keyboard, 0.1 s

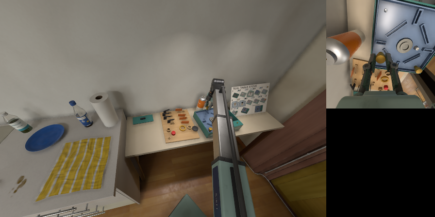R 388 645 682, 0 100 0, 45 0 -89, 25. Base. Camera 789, 0 70 72, 100 0 0

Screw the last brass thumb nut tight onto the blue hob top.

> d21 f2 w7 q5 x25
